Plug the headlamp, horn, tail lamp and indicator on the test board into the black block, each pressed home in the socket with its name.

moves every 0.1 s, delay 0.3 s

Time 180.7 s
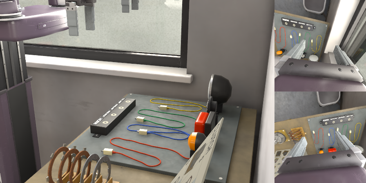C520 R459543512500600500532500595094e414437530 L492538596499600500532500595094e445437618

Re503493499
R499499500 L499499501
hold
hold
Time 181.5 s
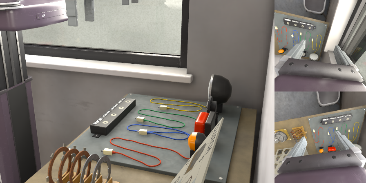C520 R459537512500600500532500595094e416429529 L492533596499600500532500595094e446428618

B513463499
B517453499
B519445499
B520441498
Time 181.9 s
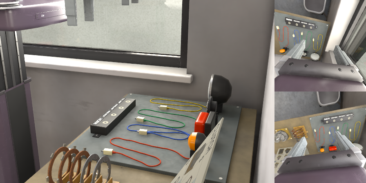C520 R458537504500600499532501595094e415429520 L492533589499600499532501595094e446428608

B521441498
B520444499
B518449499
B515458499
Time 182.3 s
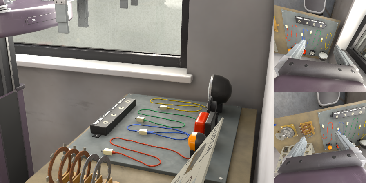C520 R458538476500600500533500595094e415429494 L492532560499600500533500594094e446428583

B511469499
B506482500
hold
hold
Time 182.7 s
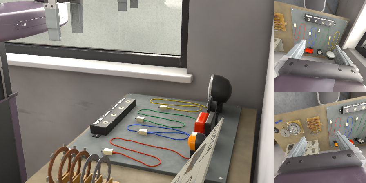C520 R458538457500600500533500594094e415429478 L492532542499600501533500594094e446428566

hold
hold
hold
hold
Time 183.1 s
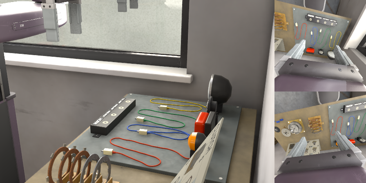C520 R458537456500600500533500595094e415429474 L492532540499600500533500594094e446428562

hold
hold
hold
R499499502 L502507505500499500460
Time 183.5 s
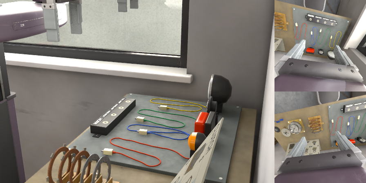C520 R458538455500600500533500594094e415429473 L492533539499600500533500594094e446428562

R499499500 L506516507500498501460
R499500498 L512529510501497502460
R499500497 L517539514502497503485
R498500497 L519546517502496504500
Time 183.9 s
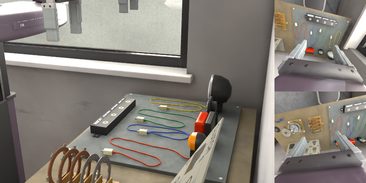C520 R458537456500600500533500594094e415429473 L493535541499600500532500595071e447429561

R498499497 L520548518501496503500
R497499497 L519549518501497503500
R496498497 L518549518501497503500
R496499496 L518549518501497503500
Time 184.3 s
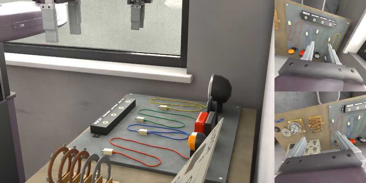C520 R458538454500600500533500594094e415429473 L500551546493600502527500596041e461437559

R496499495 L519549517501497502500
R496500495 L519549517501498502500
R497499495 L518548517501498503500
R497499496 L518549517501498503500
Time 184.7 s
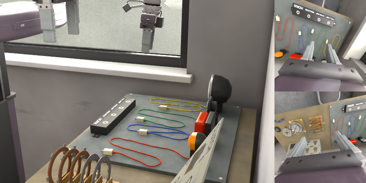C520 R457537452500600500533500594094e414429472 L508572553487599503523500597041e478453560

R496499496 L517549516501499503500
R496500496 L517550516501499503500
R497499496 L517550515501499503500
R497499497 L515550514501500503500
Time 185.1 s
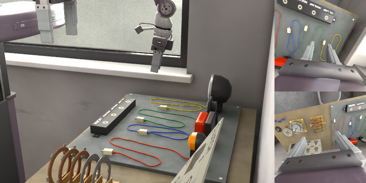C520 R456537450500600500533500594094e414429471 L516593560481598504520500598041e491473563

R497499498 L513547512501501503500
R497500498 L509536509501501502500
L506524506501500501500
L503511503
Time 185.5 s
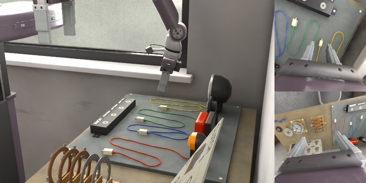C520 R455537449500600500533500594094e414429471 L523614566475597504519501598041e497498567

hold
hold
R499499500
hold
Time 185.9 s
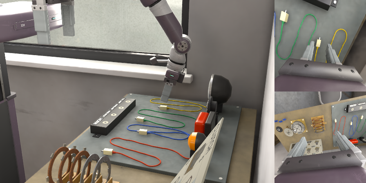C520 R455538448500600500533500594094e413429471 L525623568473596505520500598041e497514568

hold
R498499500
L499498500
hold
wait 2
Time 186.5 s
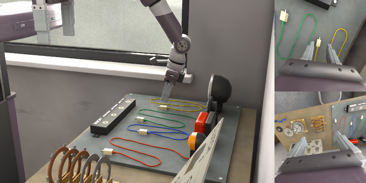C520 R454537448500600500533500594094e413429471 L525623568473596505520500598041e497514568

R499499500 L498504499500502500496
L498509498500503500488
L498514498500503500500
L498517498500502500500
L499515498
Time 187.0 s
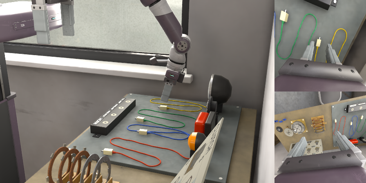C520 R454537448500600500533500594094e413429471 L525624568473596506521500598041e497514568

L499511499
hold
hold
hold
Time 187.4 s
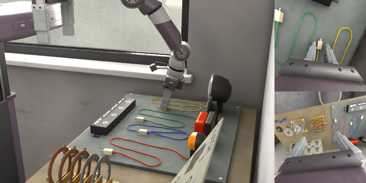C520 R454537448500600500533500594094e413429471 L525631567473596507524500597029e496523567

L499499500500500500472
hold
hold
hold
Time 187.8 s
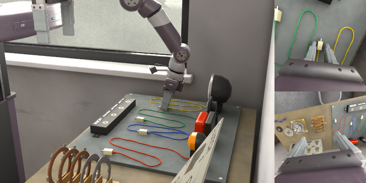C520 R454537448500600500533500594094e413429471 L525632567473596507524500597023e495524567

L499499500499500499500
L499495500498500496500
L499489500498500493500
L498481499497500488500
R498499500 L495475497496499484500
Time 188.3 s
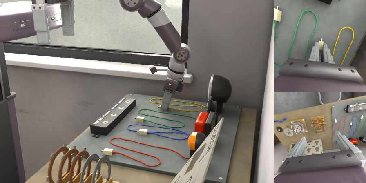C520 R454537448500600500533500594094e413429471 L525632567474596506524501597014e496522568

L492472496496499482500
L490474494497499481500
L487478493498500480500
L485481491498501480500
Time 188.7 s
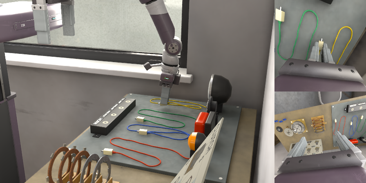C520 R454537448500600500533500594094e413429471 L524624566493600501523501597015e496501568

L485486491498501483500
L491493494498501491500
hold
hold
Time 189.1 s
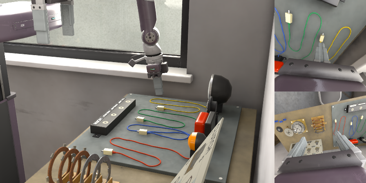C520 R454537448500600500533500594094e413429471 L519616564518598498523497597000e493491567

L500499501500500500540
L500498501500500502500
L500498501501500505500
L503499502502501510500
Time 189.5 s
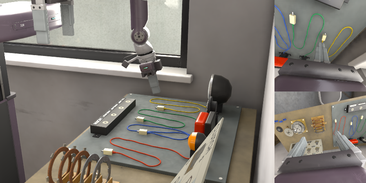C520 R454537448500600500533500594094e413429471 L517614562526597497524497597000e491490566

Re501501500 L506499504502501514500e512500501
Re501502500 L506500505502501516500e519503501
L505502504502501517500e515507501
L504506504503501517500
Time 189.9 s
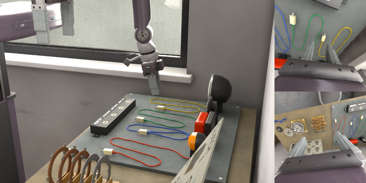C520 R454537448500600500533500594094e413429471 L518614563519598498524498597040e492489566

L505508504503501517500
L504512503504501516500
L503515503505500515500
L502515502505500511500
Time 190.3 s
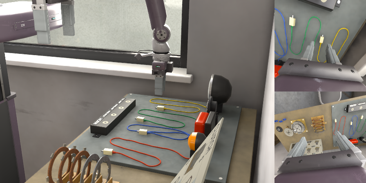C520 R455537448500600500533500594094e413429471 L521615564494600501526501597040e498493566

L500512501503500507500
L499506501
L499501501500500501500
hold
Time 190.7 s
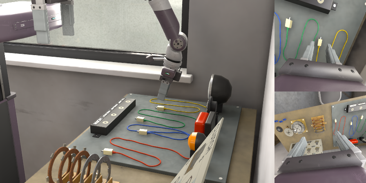C520 R454537448500600500533500594094e413429471 L523622565472596508527500596040e499511565

hold
L498504500500501500496
L498509499500501500488
L497514499
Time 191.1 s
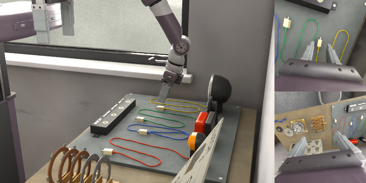C520 R454537448500600500533500594094e413429471 L523623566470595508527500596040e499513566

L498517500
L498515500
L499510500
L499504500
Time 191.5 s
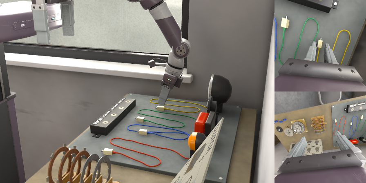C520 R454537448500600500533500594094e413429471 L522628565470595508527500596028e497519566

hold
hold
L499499500500500500472
hold
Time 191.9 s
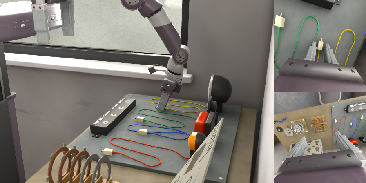C520 R454537448500600500533500594094e413429471 L522632565470595508527500596028e496523566

hold
hold
L499498500500500499500
L499495500499500497500
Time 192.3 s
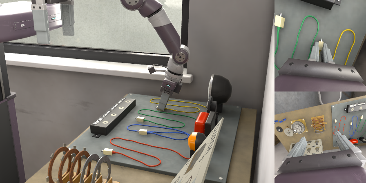C520 R454537448500600500533500594094e413429471 L522632565470595508527500596014e496523566

L499489499498500493500
L498481499496499488500
L496475498495499484500
L493474496495499482500
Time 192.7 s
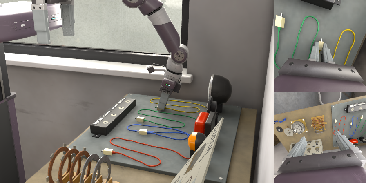C520 R454537448500600500533500594094e413429471 L522631565473596507527500596014e497521566

L491476495496499481500
L490481495497500483500
Re501500499 L491485494498500486500e489481497
Re501500498 L491488494498500488500e483488496
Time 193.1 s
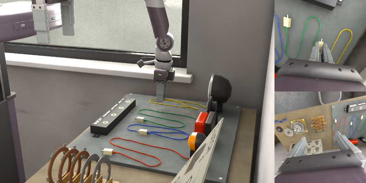C520 R454537448500600500533500594094e413429471 L520621564496600501526500597014e498500566

L488488492498501485500e480490495
L482488489497501482500
L477490487496502481500
L475493485495503481500
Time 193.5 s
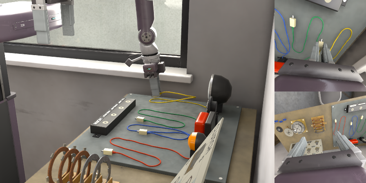C520 R454537448500600500533500594094e413429471 L517615562517598498526498597014e494491565

L475496484495504480500
L474497485495504480500
L474497487494504481500
L474498489493504481500
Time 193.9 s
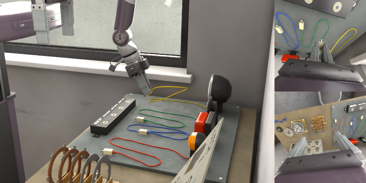C520 R454537448500600500533500594094e413429471 L507612556543590492528495596014e488490561

L474499492492503481500
L474499495491503480500
L475500500491502480500
L475501503492500481500
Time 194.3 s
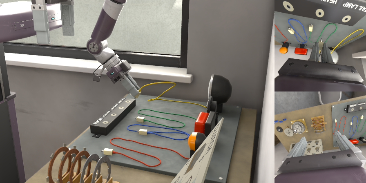C520 R454537448500600500533500594094e413429471 L497610551565574482532495595014e482501556

L476502506492499481500
Re501500500 L478502507491499482500e470545508
L483501506493499485500e471532509
L489500504495500490500
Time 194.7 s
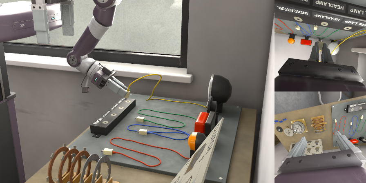C520 R454537448500600500533500594094e413429471 L487610551582551474532497595014e474520555

L494499502497500495500
L497499501499500498500
hold
hold
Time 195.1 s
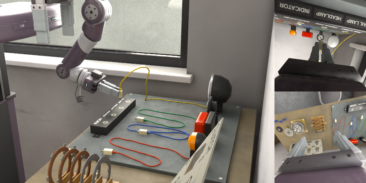C520 R454537448500600500533500594094e413429471 L481611553590531471531500595014e463535560

hold
hold
L500504501
L501509501500499500500e494505502
L501513501e488505502
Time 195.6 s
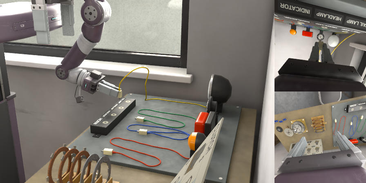C520 R454537448500600500533500594094e413429471 L481611553590531470531500595014e463535559

L501515501e487506503
L500513501
L499510501
L499507501
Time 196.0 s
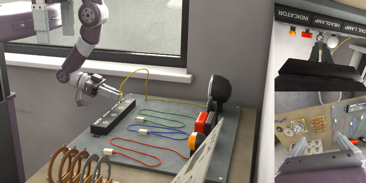C520 R454537448500600500533500594094e413429471 L482615553591531471530500595014e461537560

L499507501
L499508500
L499510500500500501500
L499511501501500503500
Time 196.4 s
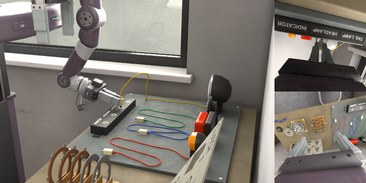C520 R454537448500600500533500594094e413429471 L482620554591531471530500595014e458541562

L499511500501500504500
L499510500
L499509500
L499505501
